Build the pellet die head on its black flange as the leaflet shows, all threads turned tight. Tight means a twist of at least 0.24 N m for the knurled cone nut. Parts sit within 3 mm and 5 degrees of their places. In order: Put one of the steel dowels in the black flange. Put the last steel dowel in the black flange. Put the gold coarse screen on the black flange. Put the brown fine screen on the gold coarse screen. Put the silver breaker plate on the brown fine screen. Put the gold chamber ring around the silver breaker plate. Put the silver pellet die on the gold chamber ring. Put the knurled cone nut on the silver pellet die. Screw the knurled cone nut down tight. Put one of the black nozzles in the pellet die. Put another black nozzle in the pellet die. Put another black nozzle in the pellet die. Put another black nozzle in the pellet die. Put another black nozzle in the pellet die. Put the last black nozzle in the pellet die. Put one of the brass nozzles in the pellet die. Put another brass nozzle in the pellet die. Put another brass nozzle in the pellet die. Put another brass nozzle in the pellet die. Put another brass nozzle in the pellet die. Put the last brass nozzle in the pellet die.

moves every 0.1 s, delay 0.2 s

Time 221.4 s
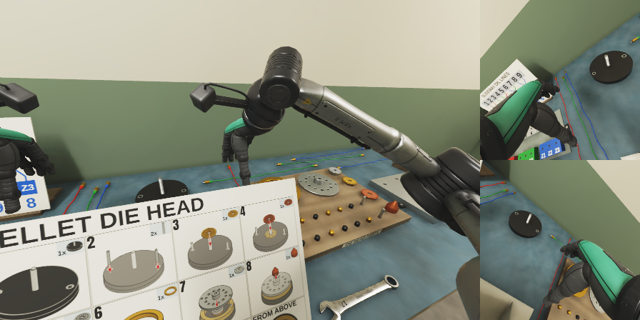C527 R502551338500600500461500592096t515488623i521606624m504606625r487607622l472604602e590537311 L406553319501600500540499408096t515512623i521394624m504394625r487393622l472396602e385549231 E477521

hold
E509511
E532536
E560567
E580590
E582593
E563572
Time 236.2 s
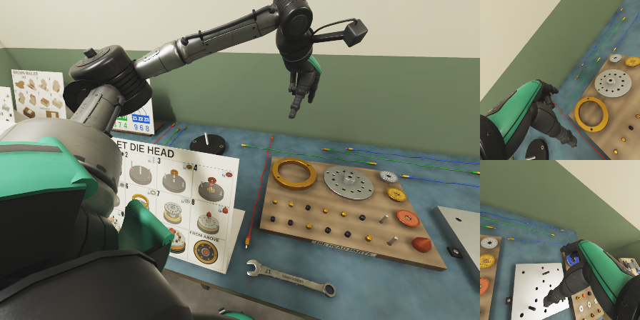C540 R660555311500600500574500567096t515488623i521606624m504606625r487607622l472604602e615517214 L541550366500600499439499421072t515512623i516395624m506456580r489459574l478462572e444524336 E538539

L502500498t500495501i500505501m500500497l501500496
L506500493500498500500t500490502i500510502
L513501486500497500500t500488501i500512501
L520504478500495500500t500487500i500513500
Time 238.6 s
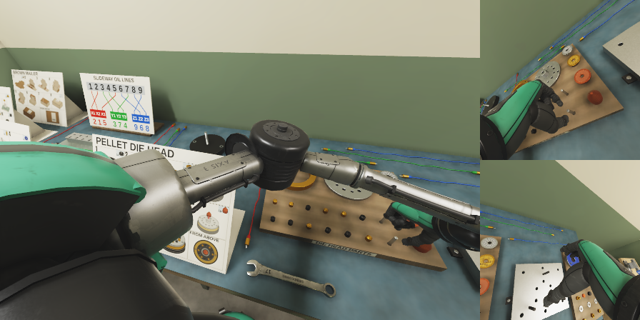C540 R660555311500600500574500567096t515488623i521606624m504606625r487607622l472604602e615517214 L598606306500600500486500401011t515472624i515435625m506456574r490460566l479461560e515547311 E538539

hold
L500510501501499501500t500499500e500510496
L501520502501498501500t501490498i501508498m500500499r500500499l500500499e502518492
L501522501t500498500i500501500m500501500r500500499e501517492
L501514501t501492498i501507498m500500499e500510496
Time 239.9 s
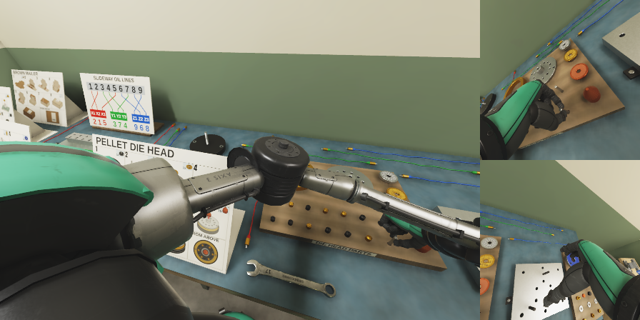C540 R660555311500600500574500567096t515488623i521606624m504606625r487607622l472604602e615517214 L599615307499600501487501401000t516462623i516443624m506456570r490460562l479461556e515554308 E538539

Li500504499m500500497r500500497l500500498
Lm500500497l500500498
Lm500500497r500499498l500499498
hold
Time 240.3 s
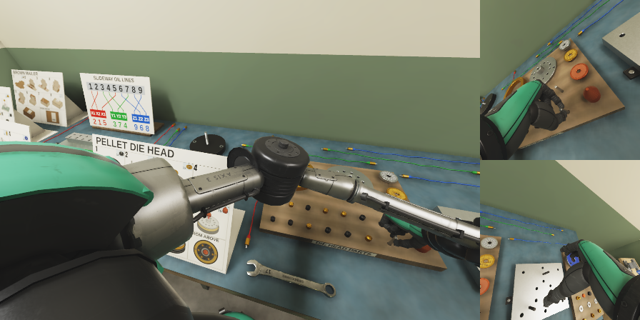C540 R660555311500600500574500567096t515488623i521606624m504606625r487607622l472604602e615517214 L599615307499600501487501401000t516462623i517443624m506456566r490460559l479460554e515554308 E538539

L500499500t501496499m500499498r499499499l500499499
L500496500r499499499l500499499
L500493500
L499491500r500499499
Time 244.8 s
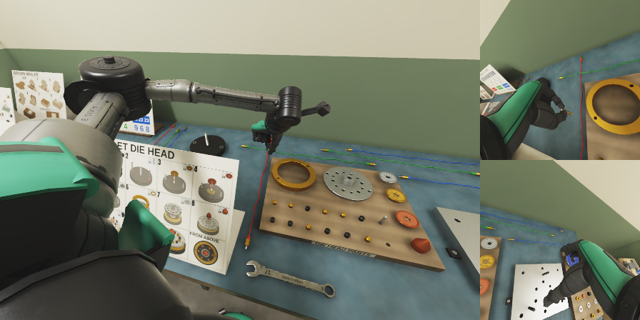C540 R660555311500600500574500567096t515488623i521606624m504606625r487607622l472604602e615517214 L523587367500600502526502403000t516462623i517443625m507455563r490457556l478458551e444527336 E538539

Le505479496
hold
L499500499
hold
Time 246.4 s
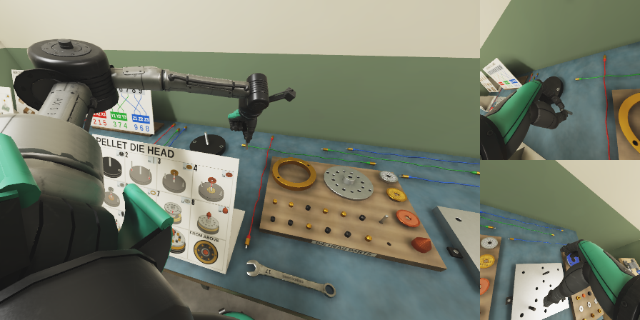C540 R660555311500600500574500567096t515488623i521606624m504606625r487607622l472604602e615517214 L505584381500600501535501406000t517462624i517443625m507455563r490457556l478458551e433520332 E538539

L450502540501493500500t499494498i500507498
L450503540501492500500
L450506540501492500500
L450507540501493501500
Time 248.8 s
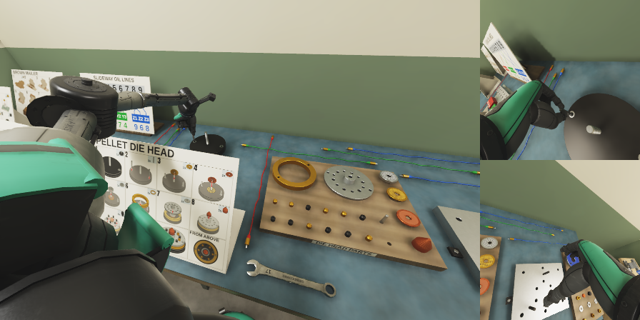C540 R660554311500600500574500567096t515488623i521606624m504606625r487607622l472604602e616517214 L442607430503600502561500420000t516462624i516443625m507455563r490457556l478458551e428534331 E538539

L500505500
L500506500
hold
L500501500
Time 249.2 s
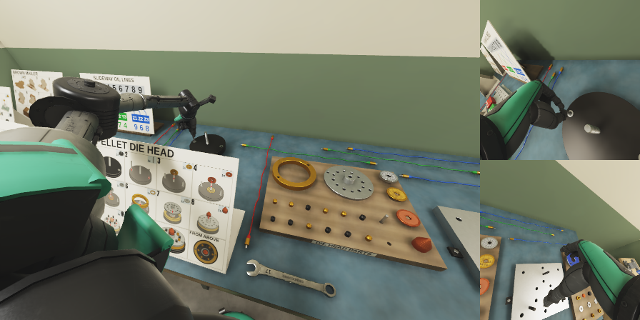C540 R660554311500600500574500567096t515488623i521606624m504606625r487607622l472604602e615517214 L442610430502600502561500420000t516462624i516443625m507455563r490457556l478458551e428535332 E538539

hold
hold
L500499499
L500498500
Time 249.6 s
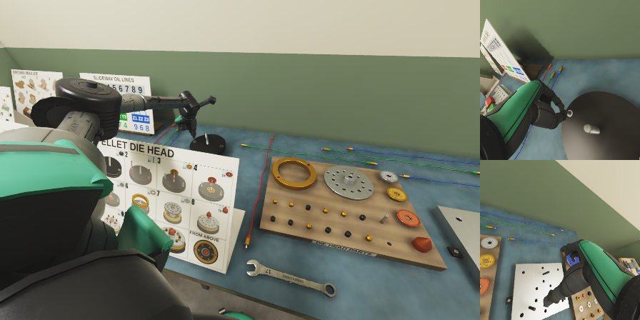C540 R660554311500600500574500567096t515488623i521606624m504606625r487607622l472604602e615517214 L442610430503600502561500420000t516462624i516443625m507455563r490457556l478458551e429535332 E538539

L500495500
L500493500
hold
hold
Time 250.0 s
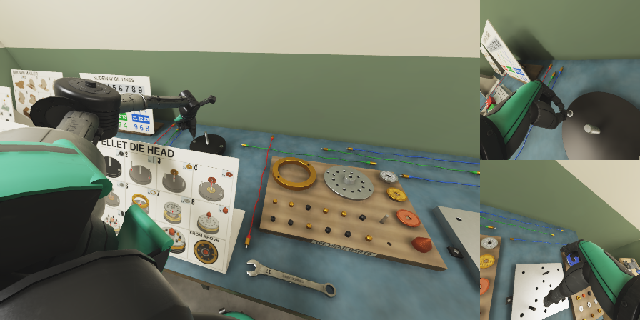C540 R660554311500600500574500567096t515488623i521606624m504606625r487607622l472604602e615517214 L442609430503600502561500420000t516462624i516443625m507455563r490457556l478458551e429535332 E538539

hold
L500501501500500502500
L500502501499500503500
L501504501499500503500
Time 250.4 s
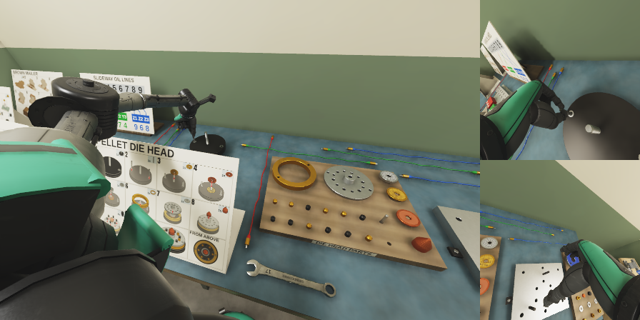C540 R660554311500600500574500567096t515488623i521606624m504606625r487607622l472604602e615517214 L442608430502600502561500420000t516462624i516443625m507455563r490457556l478458551e428534332 E538539

L501505500e503507502
L500505500
L499504499
L499504500
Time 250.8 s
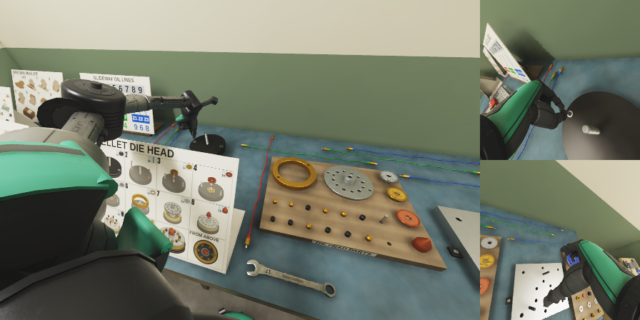C540 R660555311500600500574500567096t515488623i521606624m504606625r487607622l472604602e615517214 L442610430499600501560502420000t516462624i516443625m507455563r490457556l478458551e430536332 E538539

L500506500
L500504500
hold
hold
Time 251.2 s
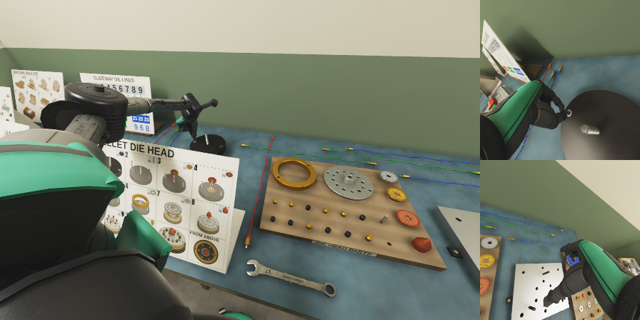C540 R660555311500600500574500567096t515488623i521606624m504606625r487607622l472604602e615517214 L442612430499600501561502420000t516462624i516444625m507455563r490457556l478458551e431537333 E538539

hold
Lt500497500i500504499
Lt500501500i500501500
Li500499500
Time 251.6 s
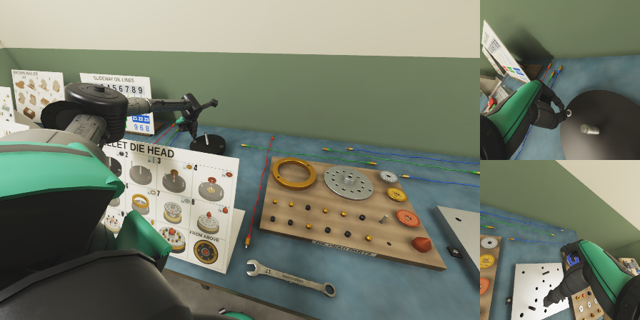C540 R660555311500600500574500567096t515488623i521606624m504606625r487607622l472604602e615517214 L442612430499600501561502420000t516462624i516443625m507455563r490457556l478458551e431537333 E538539

Lt500501500i500498500
Lt500502500i500497500
Lt500503500i499497500
Lt500506500i499495500m500501504r500502503l500501503
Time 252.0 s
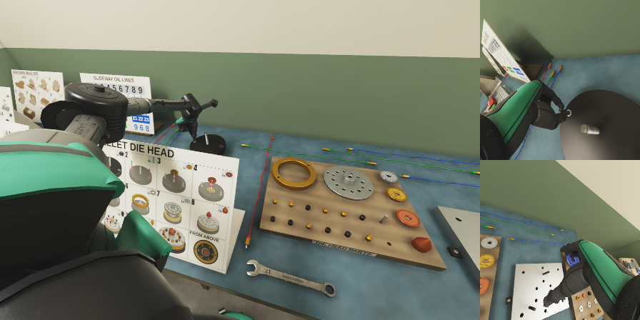C540 R660555311500600500574500567096t515488623i521606624m504606625r487607622l472604602e615517214 L442613430499600501561502420000t516464624i516442625m507455563r490457556l478458551e431537333 E538539

Lt500506500i499495500r500501503
Lm500501508r500502506l501502506
Lm500500505
Lt500501500m500499504l500500503
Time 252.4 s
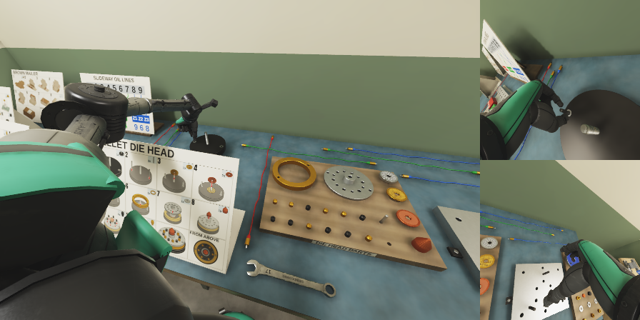C540 R660555311500600500574500567096t515488623i521606624m504606625r487607622l472604602e615517214 L442613430499600501561502420007t515469624i515437625m507456566r490458558l478459553e431537333 E538539

Lm500500502r500500502l500500502
Lm500500502r500500502l500500502
Lm499500502r500500502
L500495500m499500502r500500502
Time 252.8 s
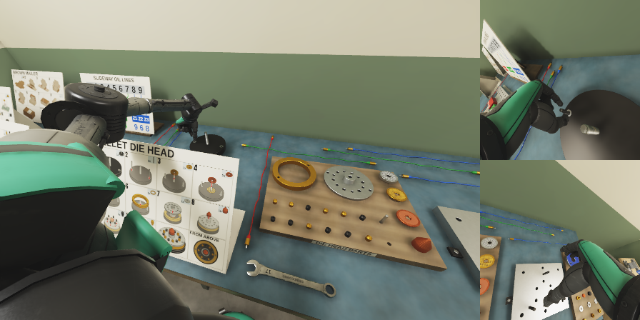C540 R660555311500600500574500567096t515488623i521606624m504606625r487607622l472604602e615517214 L442613430499600501561502420010t515471624i515435625m507456571r490459563l478460558e431537333 E538539

L500487500
L502479499500502500500r500501501
L505475498500505500500m500500501
L515473497500513500500
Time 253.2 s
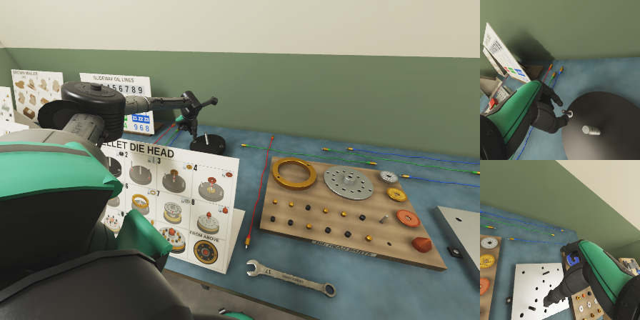C540 R660555311500600500574500567096t515488623i521606624m504606625r487607622l472604602e615517214 L442609430499600502560502420010t515471624i515435625m506457573r490459565l478461559e430537332 E538539

L528474494499524500500
L542478489499534500500
L551481485499541500500
L557485482499543500500e491495495
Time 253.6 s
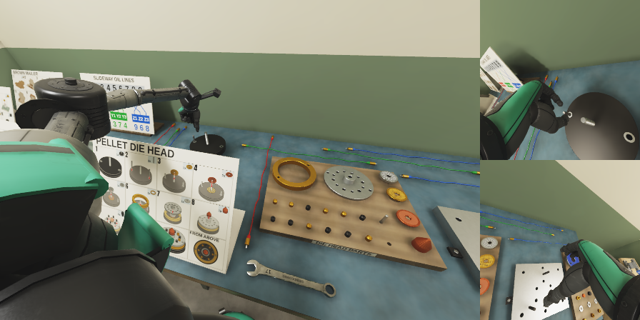C540 R660555311500600500574500567096t515488623i521606624m504606625r487607622l472604602e615517214 L450599428499600501539501408010t515471624i515435625m506457574r490460566l478461559e425534330 E538539

L561488479499543500500e498495499
L564490476499541499500e504496503
L564493474499538500500e508499504
L563495472499534500500e513497508
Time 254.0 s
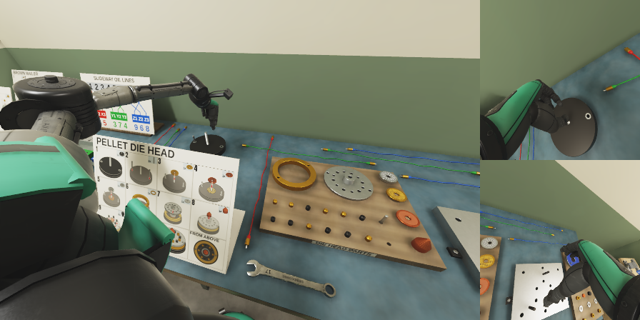C540 R660555311500600500574500567096t515488623i521606624m504606625r487607622l472604602e616517214 L474593421499600501481501402010t515471624i515435625m506457574r490460566l478461559e421532328 E538539

L562497470499530500500
L562497469499527499500
L561499467499523499500
L560499466499520500500
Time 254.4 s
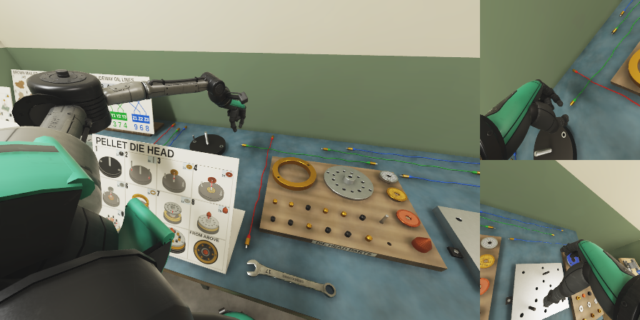C540 R660555311500600500574500567096t515488623i521606624m504606625r487607622l472604602e615517214 L496591411499600501443500418010t515471624i515435625m506457574r490460566l478461559e425531330 E538539

L559500464499517500500e525495509
L558501463500515500500e528493509
L557502462500513500500
L555503461500511500500
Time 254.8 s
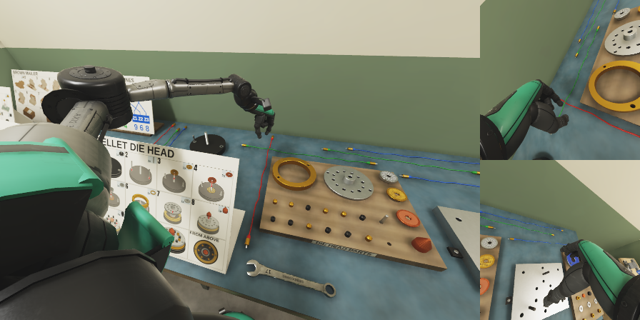C540 R660555311500600500574500567096t515488623i521606624m504606625r487607622l472604602e615517214 L521591398499600500421499438010t515471624i515435625m506457574r490460566l478461559e435530334 E538539

L555503460500509499500
L554504458500507499500e535496505
L553505457500506500500e537496503
L551505456500505500500e538495501
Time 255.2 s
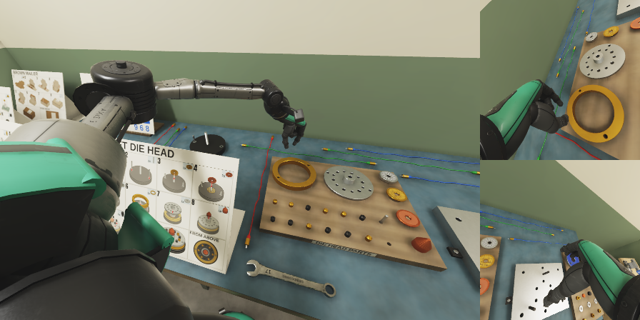C540 R660555311500600500574500567096t515488623i521606624m504606625r487607622l472604602e615517214 L544592382499600501412499452010t515471624i515435625m506457574r490460566l478461559e447529337 E538539

L550506455e540497499
L549507454500503499500e541499497
L548508453e542500494
L547510452500502500500e544501491
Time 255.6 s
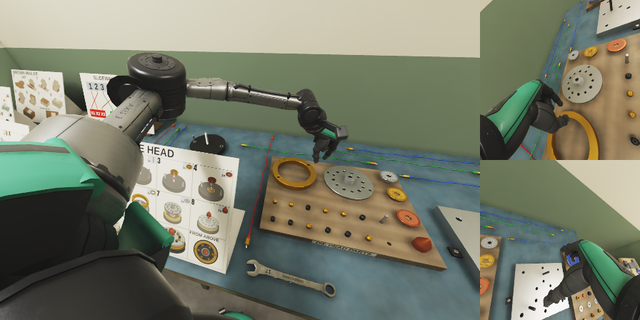C540 R660554311500600500574500567096t515488623i521606624m504606625r487607622l472604602e615517214 L565594365498600501409499458010t515471624i515435625m506457574r490460566l478461559e463527338 E538539

L546510450e545502488
L542515449500501500500e544506486
L540513451500501499500e541507484
L534515456e537509483
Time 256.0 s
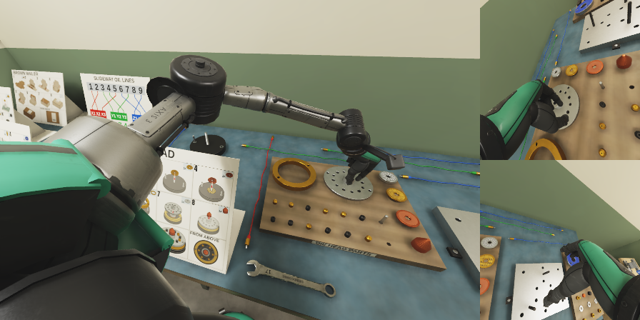C540 R660555311500600500574500567096t515488623i521606624m504606625r487607622l472604602e616517214 L587599342498600501408499460010t515471624i515435625m506457574r490460566l478461559e481528334 E538539

L527516462e530510484
L518515473
L510515484
L504511493
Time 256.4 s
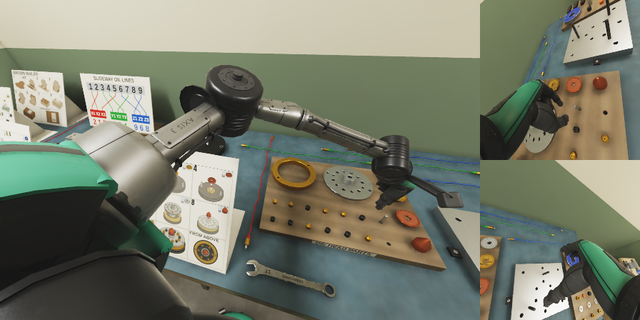C540 R660555311500600500574500567096t515488623i521606624m504606625r487607622l472604602e615517214 L600605327499600501408499461010t515471624i515435625m506457574r490460566l478461559e496531328 E538539

L501505498
hold
hold
hold
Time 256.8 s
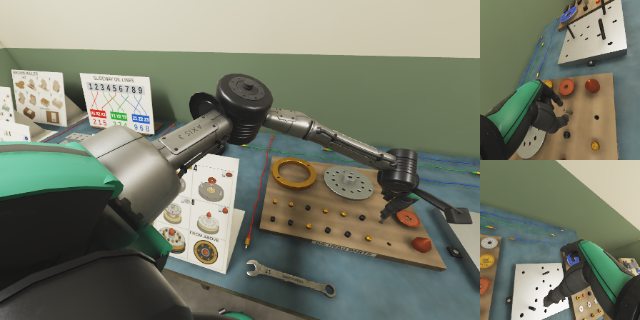C540 R660555311500600500574500567096t515488623i521606624m504606625r487607622l472604602e615517214 L603609323499600501408499461010t515471624i515435625m506457574r490460566l478461559e500534325 E538539

hold
L501507501499501499500
L501514501499501498500t500495499i501504499m500500499r500500499l501500499
L500514501t500499500i500501500m500499500r500500501l501500500
L500507501t500499500i500501500r500499500
Lt500496499i500504499m500500498r500499498l500500499
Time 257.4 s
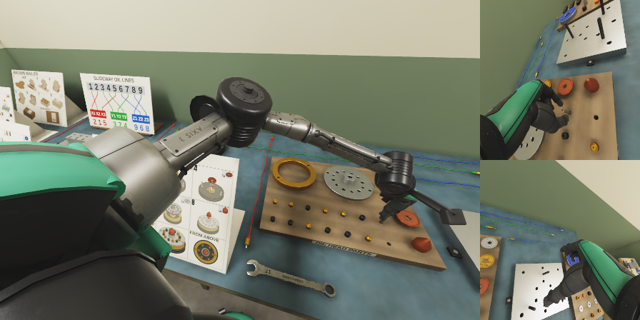C540 R660555311500600500574500567096t515488623i521606624m504606625r487607622l472604602e615517214 L603611323500600500408500462010t515471624i515435625m506457574r490460566l478461559e500536326 E538539

Lt500500501i500500501m500500501r500499500l500500501
Lt500499500i500501500m500500501r500500501l500501500
Lt500495499i500505499m500500499r500500499l500500499
Lt500501500i499500500m500500501r500501500l500500501
Li500498501m500500501l500500501
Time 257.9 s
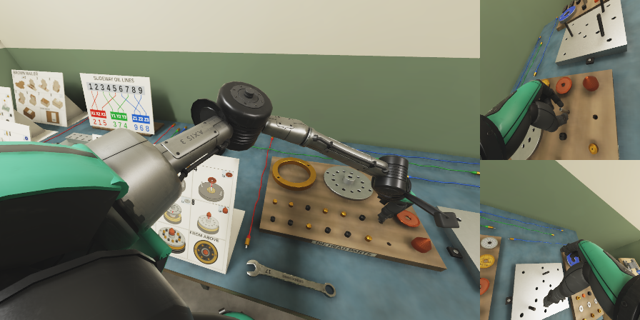C540 R660555311500600500574500567096t515488623i521606624m504606625r487607622l472604602e615517214 L603614323501600500408501462006t515468624i516437625m506456574r490459566l479461559e500537325 E538539

Lt499499501i500502501r500500501
hold
Lt500496500i501506500
Lt500495500i500506500
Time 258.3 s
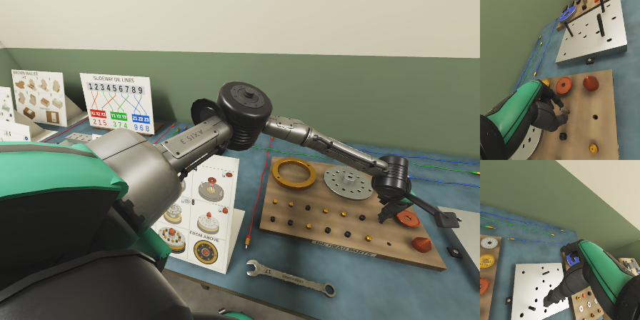C540 R660555311500600500574500567096t515488623i521606624m504606625r487607622l472604602e615517214 L603614323501600500408501462005t515468624i516438626m506456574r490460566l478461560e500537325 E538539

Lt500495500i500506500
Lt500499500i500503499
Lt501495498i501507497m500500498r500500499l500500499
Lt501492497i502509496m500500497r500500497l501500497
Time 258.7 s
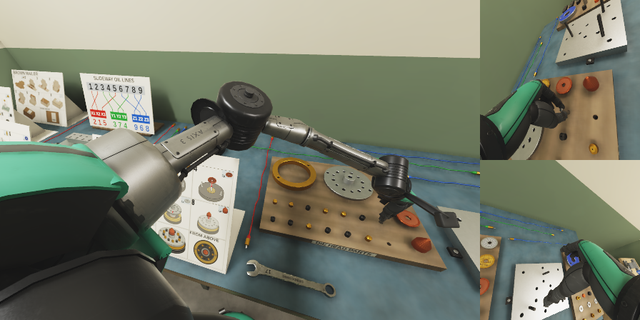C540 R660555311500600500574500567096t515488623i521606624m504606625r487607622l472604602e615517214 L603614323501600500408501462000t515463625i516444627m506456574r490460566l478461560e500537325 E538539

Lt501489496i501506497m500500497
Li501504497m500500497r500500497l501499497
Lt502490497m500500497r500500497l501500497
Lt502490497i501506497m500500497l500500498
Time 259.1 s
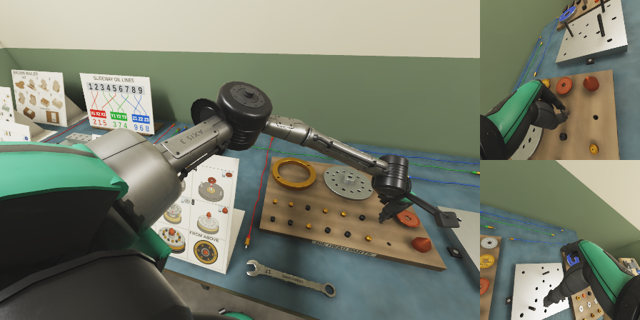C540 R660555311500600500574500567096t515488623i521606624m504606625r487607622l472604602e615517214 L603614323501600500408501462000t515465625i516447626m506456571r490460563l479461557e500537325 E538539

Lt501492498i501508497m500500497r500500497l500500498
hold
Lm500500497r500499497l500499498
L500499499
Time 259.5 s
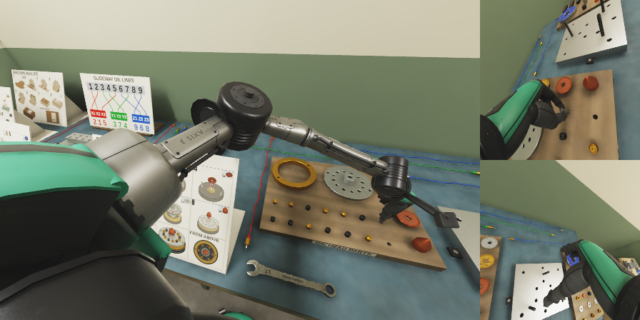C540 R660555311500600500574500567096t515488623i521606624m504606625r487607622l472604602e615517214 L603614323501600500408501462000t515463624i516444626m506456568r490460560l479460554e500537325 E538539

Lm500500497l500499498
Lm500500497r499499499
hold
hold
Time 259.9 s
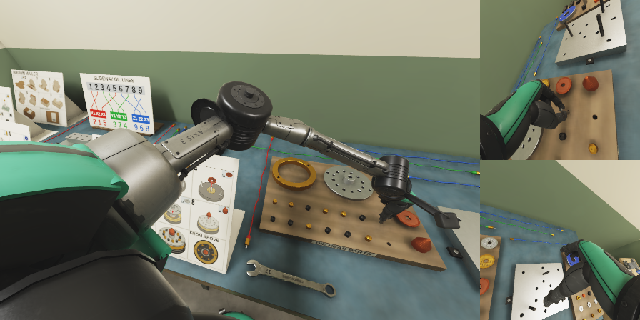C540 R660555311500600500574500567096t515488623i521606624m504606625r487607622l472604602e615517214 L603614323501600500408501462000t515463624i516444626m506456565r490459557l478459552e500537325 E538539

L500497500m500499499r500499499l500499499
L500495500
L500492500
L499492500
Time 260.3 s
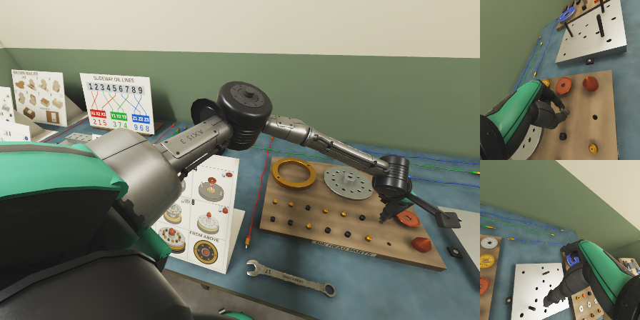C540 R660555311500600500574500567096t515488623i521606624m504606625r487607622l472604602e615517214 L603613323501600500408501462000t515463624i516444626m506455563r490458556l478458551e500537325 E538539

L499494500
hold
hold
hold
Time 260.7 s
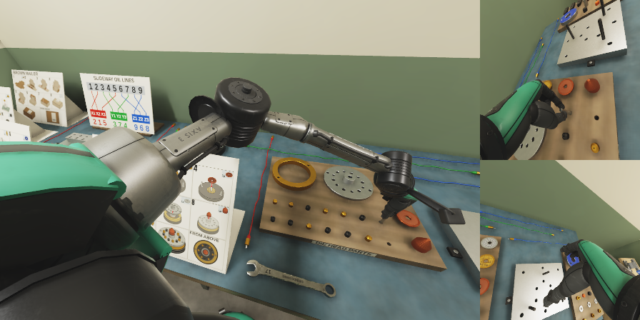C540 R660555311500600500574500567096t515488623i521606624m504606625r487607622l472604602e615517214 L603611323501600500408501462000t515463624i516444626m506455562r490458556l478458551e500536326 E538539

hold
L500494500
L499488501500499500500e498491501
L494480505500495500500e495484503
L486476511500489500500
L473477521500479500500
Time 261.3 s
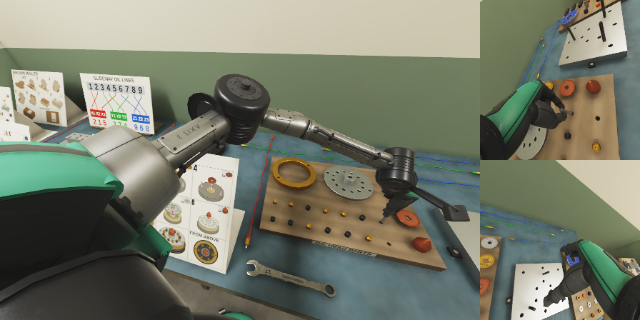C540 R660555311500600500574500567096t515488623i521606624m504606625r487607622l472604602e615517214 L603608323501600500408501461000t515463624i516444626m506455562r490458556l478458551e499534326 E538539

L461482530500471500500
L453487537500467500500e470485513
L449490540500466500500e471485511
L448492540500467501500e470488510
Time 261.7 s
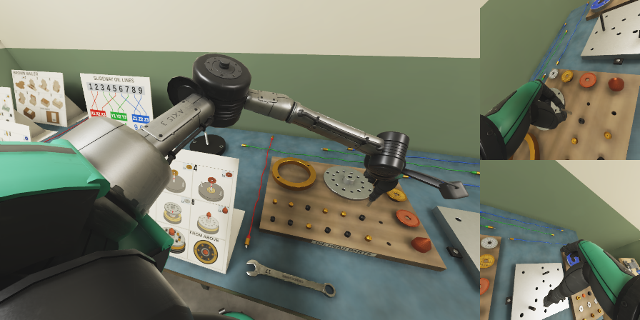C540 R660555311500600500574500567096t515488623i521606624m504606625r487607622l472604602e615517214 L591600332501600500425501434000t515463624i516444626m506455562r490458556l478458551e492527330 E538539

L447495541499468501500e470494510
L447497541499470501500e469497508
L447497541500472501500e468498507
L447499541500475501500e468500506
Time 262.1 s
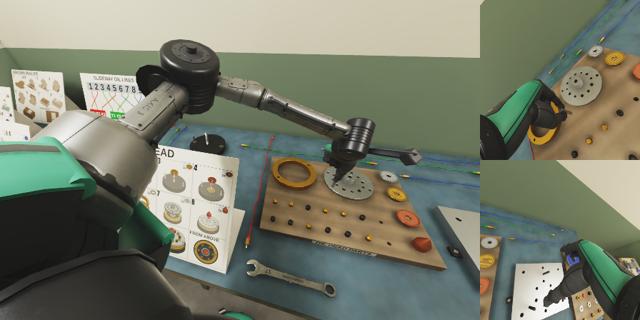C540 R660555311500600500574500567096t515488623i521606624m504606625r487607622l472604602e615517214 L572597346502600500456501410000t515463624i516444626m506455562r490458556l478458551e479523334 E538539

L447500541500477501500e469499504
L447500542500478501500e467500503
L447501541500480501500e470503502
L448501541500482501500e468502500
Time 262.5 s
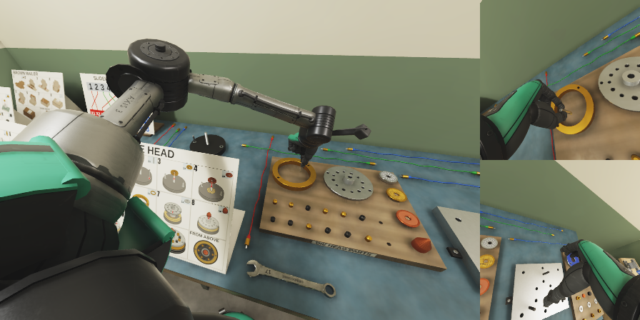C540 R660555311500600500574500567096t515488623i521606624m504606625r487607622l472604602e615517214 L551596363502600500491500400000t515463624i516444626m506455562r490458556l478458551e466522337 E538539

L448502540500483500500e470503499
L447503540500484500500e470505498
L448502540501486501500e472505497
L448504540501487501500e477505497
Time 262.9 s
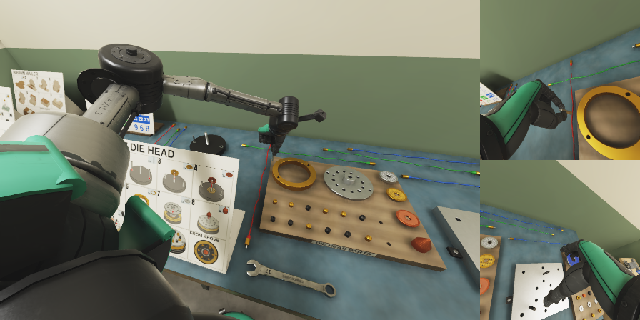C540 R660555311500600500574500567096t515488623i521606624m504606625r487607622l472604602e615517214 L526597381502600500521499402000t515463624i516444626m506455562r490458556l478458551e453523337 E538539

L448504540500488501500e479507497
L448504541500489500500e481506496
L448507540500490500500e484506497
L450507539501491500500
